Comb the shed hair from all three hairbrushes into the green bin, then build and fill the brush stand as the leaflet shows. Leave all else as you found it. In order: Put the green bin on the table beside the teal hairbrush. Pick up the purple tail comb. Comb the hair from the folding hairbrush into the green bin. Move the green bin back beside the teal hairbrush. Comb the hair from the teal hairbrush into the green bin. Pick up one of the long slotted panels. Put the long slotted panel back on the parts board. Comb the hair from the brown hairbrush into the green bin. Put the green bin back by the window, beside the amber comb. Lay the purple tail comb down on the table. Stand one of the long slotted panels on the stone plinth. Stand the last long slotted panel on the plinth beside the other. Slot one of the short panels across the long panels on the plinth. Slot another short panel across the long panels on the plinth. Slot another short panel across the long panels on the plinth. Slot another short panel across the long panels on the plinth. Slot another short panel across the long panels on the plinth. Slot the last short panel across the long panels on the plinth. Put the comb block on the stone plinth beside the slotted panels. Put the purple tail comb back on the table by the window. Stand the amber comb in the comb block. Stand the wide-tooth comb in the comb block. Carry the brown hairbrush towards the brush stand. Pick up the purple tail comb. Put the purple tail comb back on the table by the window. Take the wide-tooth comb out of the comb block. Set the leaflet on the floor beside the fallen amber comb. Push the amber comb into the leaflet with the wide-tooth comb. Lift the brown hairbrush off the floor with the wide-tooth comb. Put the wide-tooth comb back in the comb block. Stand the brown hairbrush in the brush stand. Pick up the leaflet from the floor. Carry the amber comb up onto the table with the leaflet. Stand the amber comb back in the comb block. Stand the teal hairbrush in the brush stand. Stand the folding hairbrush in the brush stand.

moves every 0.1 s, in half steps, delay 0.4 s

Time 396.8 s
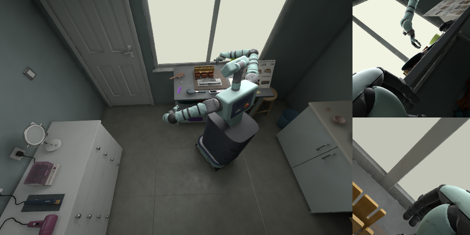C555 R610771630499600508503492600022t512522604i517557605m504557606e671704567 L491821502532571562455569443018t513476605i518445605m503445606e483749422

R401498491501496498500
R410504491500496500500
R426512491
R450524494500498500500
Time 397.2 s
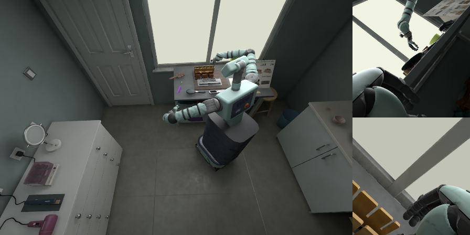C555 R599771629499600507501493600022t512522604i517557605m504557606e662705569 L491821502532571562455569443018t513476605i518445605m503445606e483749422

R472530497
R489526498502498501500
R501518498
R504510498
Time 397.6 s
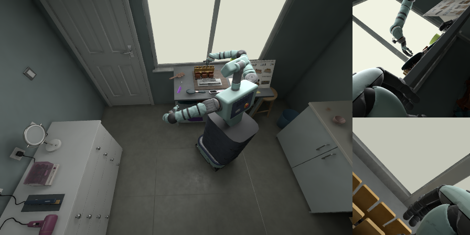C555 R579773627500600507499493600022t512522604i517557605m504557606e645708570 L491821502532571562456569443018t513476605i518445605m503445606e483749422

hold
hold
L503496499
hold
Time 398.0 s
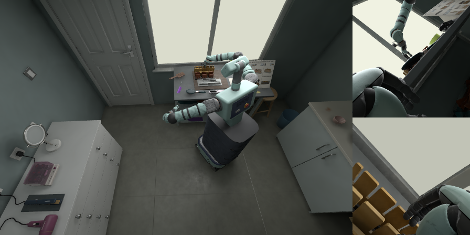C555 R575778627500600507498493600022t512522604i517557605m504557606e640711570 L491821502532571562455569443018t513476605i518445605m503445606e483749422

hold
hold
hold
R504498500
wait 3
R503502499
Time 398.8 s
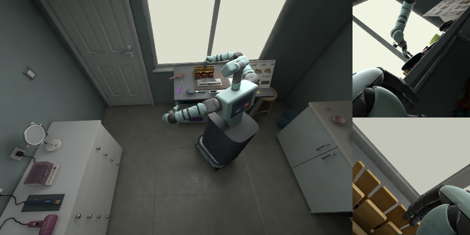C555 R575779627500600507498493600022t512522604i517557605m504557606e640712570 L491821502532571562456569443018t513476605i518445605m503445606e483749422

R501508498
R502514497
R502516497
R503514499
R503510499
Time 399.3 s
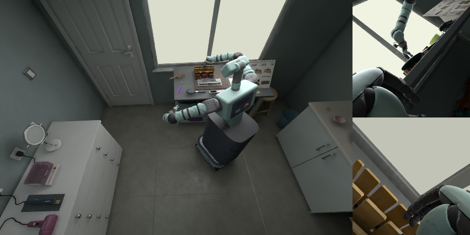C555 R575780627500600507498493600022t512522604i517557605m504557606e640712570 L491821502532571562456569443018t513476605i518445605m503445606e483749422

hold
hold
hold
Rt500505500i500495500m500494500
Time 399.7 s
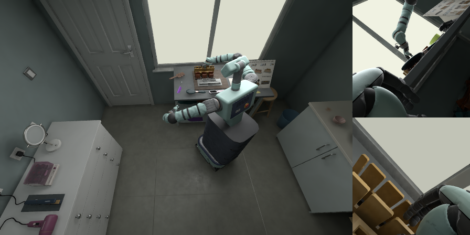C555 R575784627500600507498493600022t512522604i517557605m504557606e640714570 L491821502532571562456569443018t513476605i518445605m503445606e483749422

hold
Rt500505500i500494500m500494500
Rt500504500i500494500m500494500
Rt500504500i500494500m500494500
Rt500504500i500494499m500494499
Rt500504500i500494500m500494499
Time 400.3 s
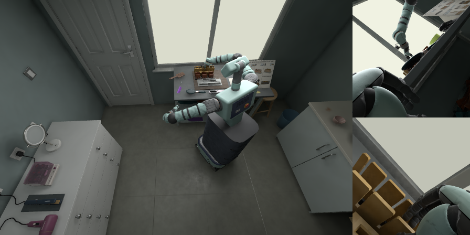C555 R575784627500600507498493600015t512525604i517553606m504552606e640715570 L491821502532571562456569443018t513476605i518445605m503445606e483749422

Ri500495500m500498500
Rt501505498i500497498m500499499
Rt501510496i500495497m500497498
Rt502514495i499493496m500496497
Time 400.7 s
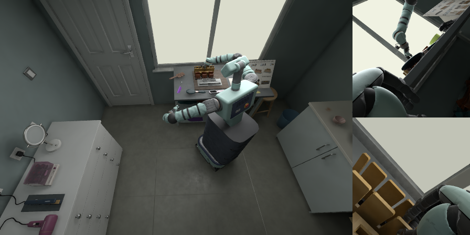C555 R575784627500600507498493600004t513529604i517546605m504546606e640715570 L491821502532571562456569443018t513476605i518445605m503445606e483749422

hold
Ri499492497m500495498
Rt501512496
hold
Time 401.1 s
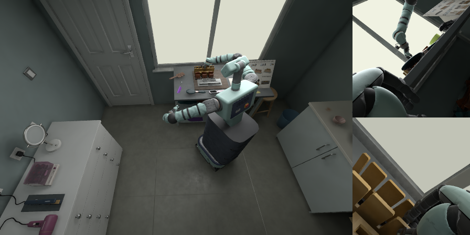C555 R575784627500600507498493600001t513530604i518544605m504545605e640715570 L491821502532571562456569443018t513476605i518445605m503445606e483749422

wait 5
R503494499
R503490499
R504478498
R504460498
R503444495
R503430490
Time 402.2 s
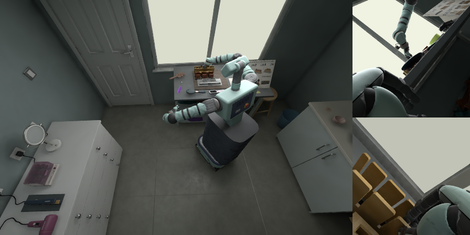C555 R575784627500600507498493600000t513531604i517544605m503544605e640715570 L491821502532571562456569443018t513476605i518445605m503445606e483749422

R508430479
R511440458
R517458436
R523478418
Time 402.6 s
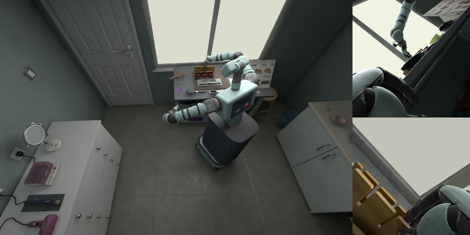C555 R575776626500600508498492600000t513531604i517544605m503544605e641710570 L491821502532571562456569443018t513476605i518445605m503445606e483749422

R525492406
R525498401498502499500
R525498399
R525498399
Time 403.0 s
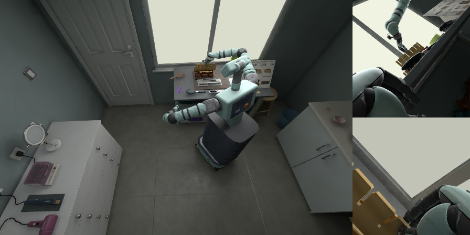C555 R577764618499600508498492600000t513531604i517544605m503544605e647700568 L491821502532571562456569443018t513476605i518445605m503445606e483749422

R525504406
R521512417
R516522437
R512534460
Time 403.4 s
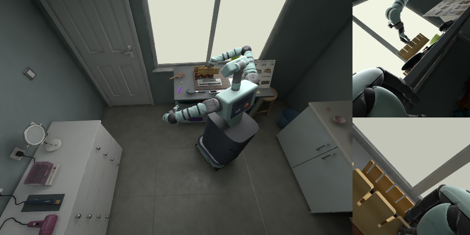C555 R582763597499600509498491600000t513531604i517544605m503544605e653694566 L491821502532571562456569443018t513476605i518445605m503445606e483750422

R508540479
R505536491
R502526497
R502512497
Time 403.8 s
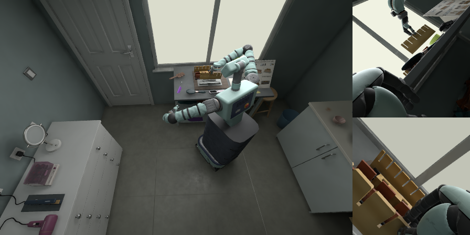C555 R586766579499600508498492600000t513531604i517544605m503544605e653692566 L491821502532571562456569443018t513476605i518445605m503445606e483750422

R504502498
R503498499
hold
Rt500512495i500491496
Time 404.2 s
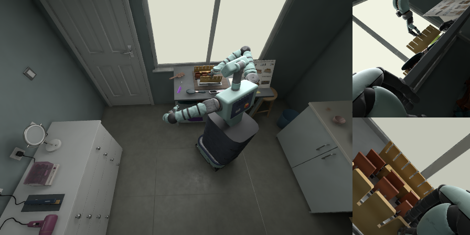C555 R586774577500600508498492600000t513531604i517544605m503544605e650696567 L491821502532571562456569443018t513476605i518445605m503445606e483749422

hold
hold
hold
R503496499501498503500
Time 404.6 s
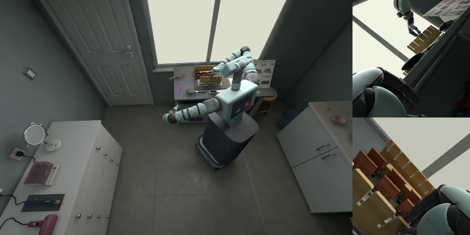C555 R587775577500600508498492600000t513531604i517544605m503544605e650696567 L491821502532571562456569443018t513476605i518445605m503445606e483749422

R504496500501496503500
R504496500501496503500
R503496499500496504500
R503496499500496504500
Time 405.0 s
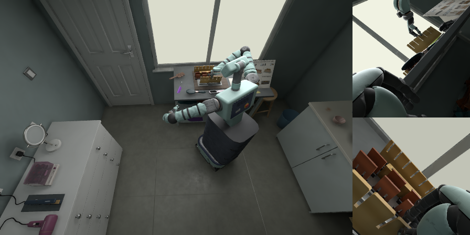C555 R586775577500600508498492600000t512531604i518543605m503544605e650696567 L491821502532571562456569443018t513476605i518445605m503445606e483749422

hold
R503498499499498502500
hold
hold
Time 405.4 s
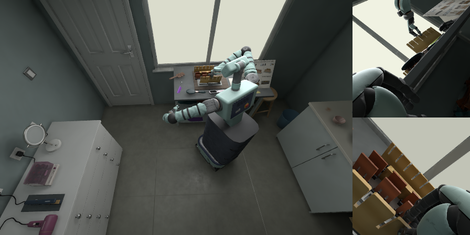C555 R587775577497600508495492600000t512531604i518543605m503544605e652697567 L491821502532571562456569443018t513476605i518445605m503445606e483749422

hold
R503496499500502500500
hold
R503496499501504498500
R503498499501506498500
R501498498501508498500
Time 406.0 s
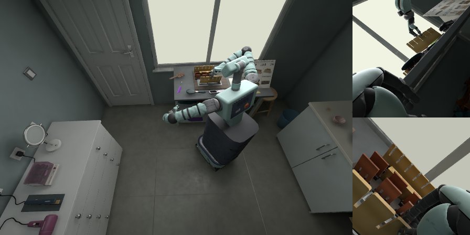C555 R587775577496600507494493600000t512531604i518543605m503544605e654697567 L491821502532571562456569443018t513476605i518445605m503445606e483749422

R501498498501508498500
R501496498501506498500
R503496499t502512496m501494497
hold
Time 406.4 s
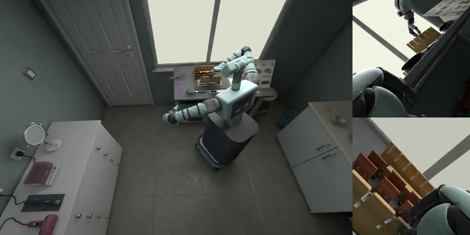C555 R587775577497600508497492600000t512531604i518543605m503544605e652697567 L491821502532571562456569443018t513476605i518445605m503445606e483749422

hold
hold
R502498501
R502500501
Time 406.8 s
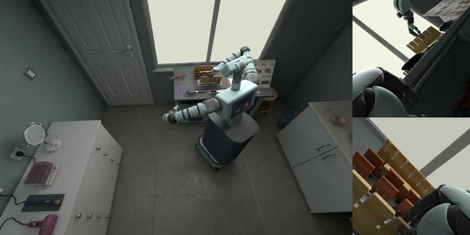C555 R587775577499600508501492600000t512531604i518543605m503544605e650696567 L491821502532571562456569443018t513476605i518445605m503445606e483749422

R503502499502502501500
R504504498
R504506498500500500500
R504504500
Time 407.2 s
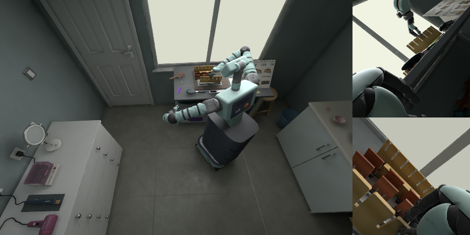C555 R587775577499600508501492600000t513531604i518543605m504544605e650697567 L491821502532571562456569443018t513476605i518445605m503445606e483749422

R507504500
R507504500
R507504500
R505506499
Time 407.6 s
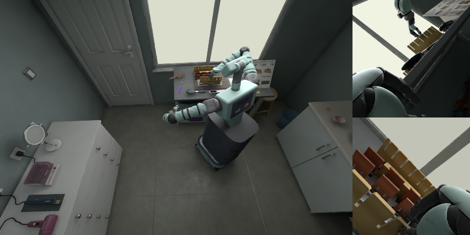C555 R587776577499600509502491600000t513531604i518543605m504544605e649697567 L491821502532571562456569443018t513476605i518445605m503445606e483749422

R503508499
R500508500
R498506499501500498500
R497506498500500496500
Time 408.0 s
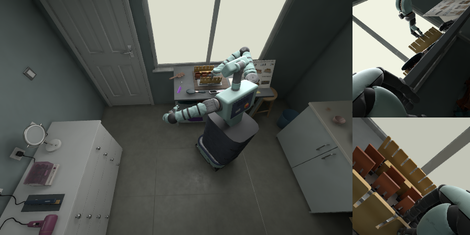C555 R588778577499600509502491600000t513531604i518543605m504544605e650698568 L491821502532571562456569443018t513476605i518445605m503445606e483749422

R497506498500500493500
R497504498501500494500
R498502499500500496500
hold
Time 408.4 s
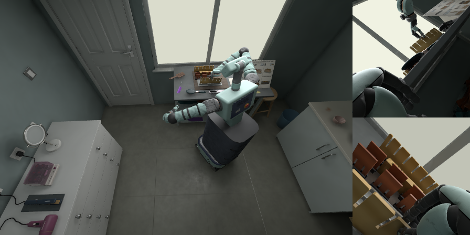C555 R587780577499600509502491600000t513530604i518543605m504544605e648699568 L491821502532571562456569443018t513476605i518445605m503445606e483749422

hold
hold
Rt501507498i499496498m500498499
Rt500499500i500499500m500499500
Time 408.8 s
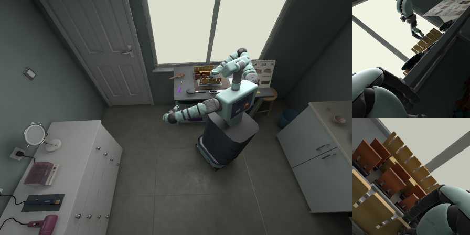C555 R586782577504600509501491600000t513531604i518543605m504544605e645700568 L491821502532571562456569443018t513476605i518445605m503445606e483749422

Ri500501500m500501500
Rt500498500i500502500m500502500
Rt500498500i500502500m500503500
Rt500498500i500503500m500503500
Rt500492500i500510500m500511500
Rt500494500i500510500
Rt500496500
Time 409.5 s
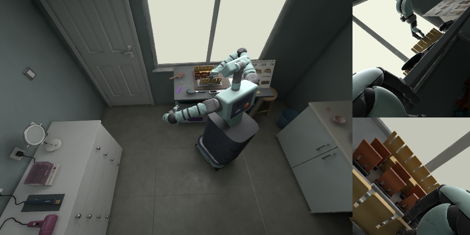C555 R586782577504600509501491600004t512528604i518544605m504545606e645700568 L491821502532571562456569443018t513476605i518445605m503445606e483750422

hold
Ri499502500
hold
R503494499
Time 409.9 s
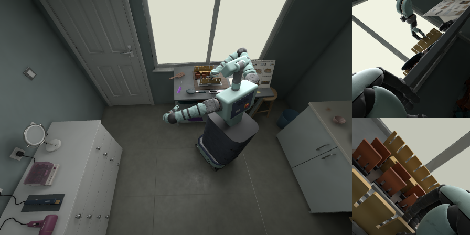C555 R586782577504600509501491600015t512524604i518550605m504552606e645700568 L491821502532571562456569443018t513476605i518445605m503445606e483749422

R503488499
R502478504
R500466507
R497460521
R495460541
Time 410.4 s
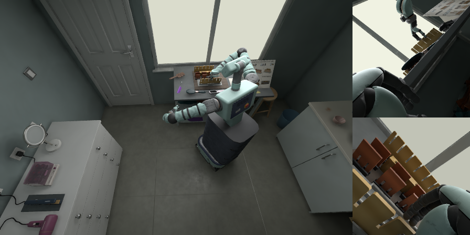C555 R586782577504600509501491600023t512521604i517557605m504557606e645700568 L491821502532571562456569443018t513476605i518445605m503445606e483749422

R491470562501500503500
R487484581501498503500
R486492591
R484494595501498503500
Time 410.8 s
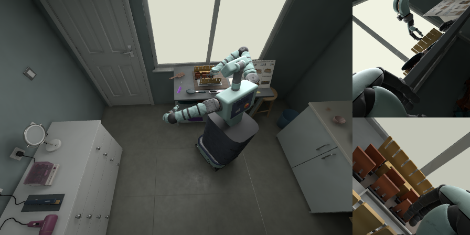C555 R586776579504600509501491600023t512521604i517557605m504557606e647696567 L491821502532571562456569443018t513476605i518445605m503445606e483749422

R483494597500498504500
R484494598
R484494598502498504500
R483496597502496504500
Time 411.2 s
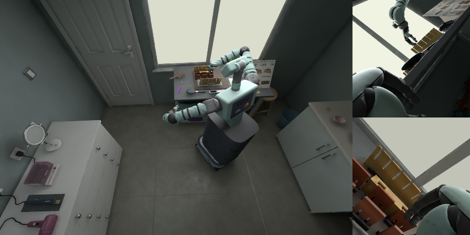C555 R582772596503600508501492600023t512522604i517557605m504557606e649697567 L491821502532571562456569443018t513476605i518445605m503445606e483750422

R485502589
R489510575
R491518555
R496526535502498504500
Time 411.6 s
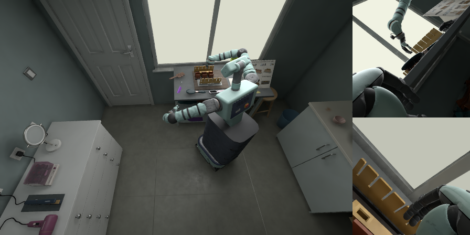C555 R578771618501600507500493600023t512522604i517557605m504557606e646703569 L491821502532571562455569443018t513476605i518445605m503445606e483749422

R499528518
R501524505502500501500
R501514498
hold
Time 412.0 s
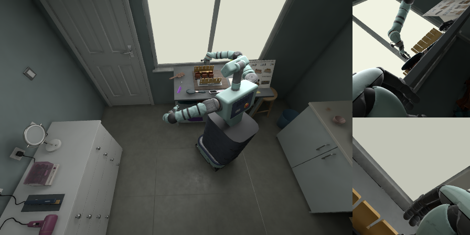C555 R575773634501600507499493600023t512522604i517557605m504557606e637711569 L491821502532571562456569443018t513476605i518445605m503445606e483749422

hold
hold
R504500498
R504504498
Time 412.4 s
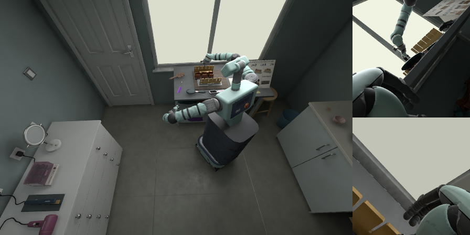C555 R574779637500600508498492600023t512522604i517557605m504557606e635715569 L491821502532571562455569443018t513476605i518445605m503445606e483749422

R503508499
R503512499
R504514498
R504512498
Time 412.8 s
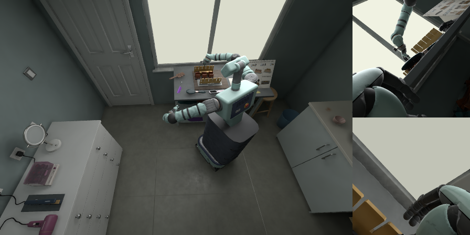C555 R574779637500600508498492600023t512522604i517557605m504557606e635716569 L491821502532571562456569443018t513476605i518445605m503445606e483749422

R502510497501498498500
R502506497
hold
hold
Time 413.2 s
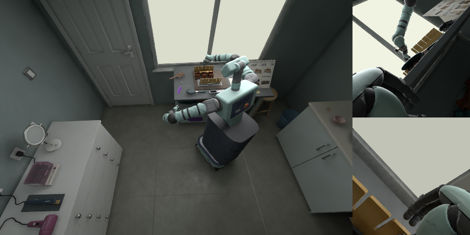C555 R574783637500600508498492600023t512522604i517557605m504557606e635717569 L491821502532571562456569443018t513476605i518445605m503445606e483749422

hold
Rt500505500i500496500m500494499
hold
Rm500495500
Rt500504500i500496500m500496500
Rt500504500m500496500
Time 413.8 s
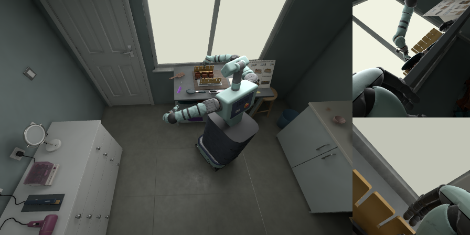C555 R574784637500600508497492600023t512522604i517557605m504557606e635718569 L491821502532571562456569443018t513476605i518445605m503445606e483749422

Rt500504500i500496500m500495500
Rt500504500i500496500m500495500
Rt500504500i500496500m500495500
Rt500504500i500496500m500495500
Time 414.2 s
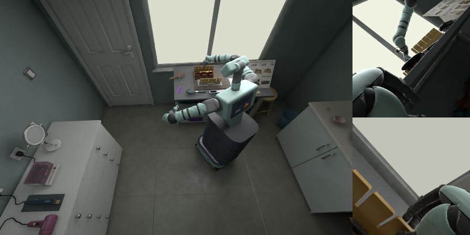C555 R574784637500600508497492600012t513527604i517552605m504551605e635718569 L491821502532571562456569443018t513476605i518445605m503445606e483749422

Rt500499500i500496500m500500499
Ri500495500m500501499
Rt500505499i500499500m500497499
Rt501512497i500497498m500495499
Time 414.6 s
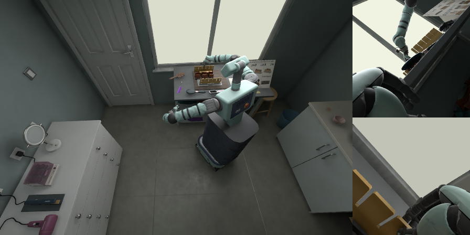C555 R574784637500600508497492600004t513530605i517548605m504546606e635718569 L491821502532571562456569443018t513476605i518445605m503445606e483749422

Rt502516495i500494497m500494498
Rt502516494i500492496m500494497
Rm500493497
Rt501514495
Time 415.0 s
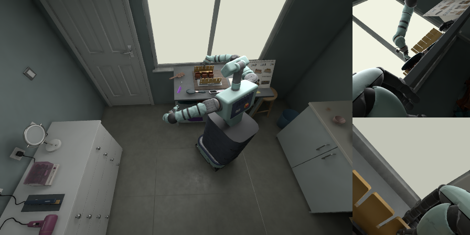C555 R574784637500600508497492600003t513529605i517545606m504545605e635718569 L491821502532571562456569443018t513476605i518445605m503445606e483749422

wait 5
R504494498
R504490498m501492496
R503478499
R503460499
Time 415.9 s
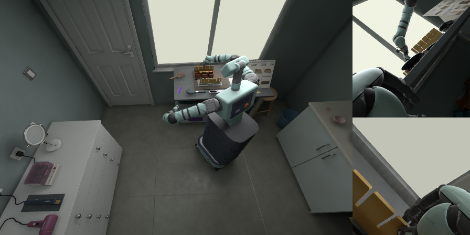C555 R574784637500600508497492600000t513532605i518545605m503545606e635718569 L491821502532571562456569443018t513476605i518445605m503445606e483749422

R503444495
R504428489
R509428477
R513440459
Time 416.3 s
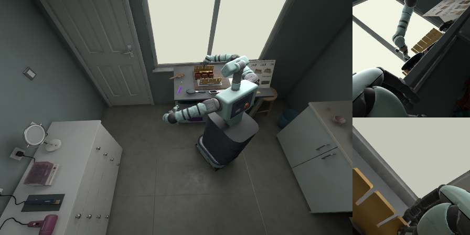C555 R574782637500600508497492600000t513532605i518545605m503544606e635717569 L491821502532571562456569443018t513476605i518445605m503445606e483749422

R516460437
R520480419e540470498
R524492408497502501500
R525496401
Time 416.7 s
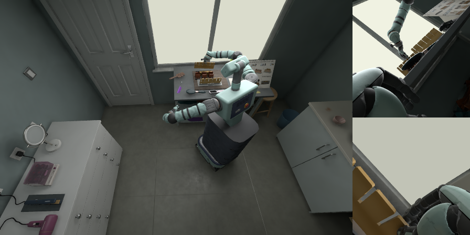C555 R575769634500600509497491600000t513532605i519545605m503544606e639708569 L491821502532571562456569443018t513476605i518445605m503445606e483749422

R525498399
R525498399
R523500402
R521504408
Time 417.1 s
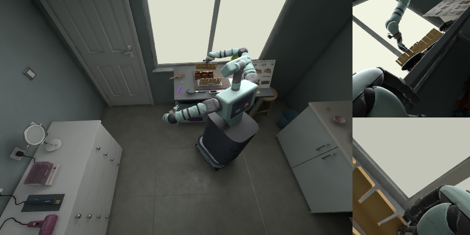C555 R579764618500600509498491600000t513532605i519545605m503544606e649700568 L491821502532571562456569443018t513476605i518445605m503445606e483749422

R520514423
R516524442
R510530464
R506530482
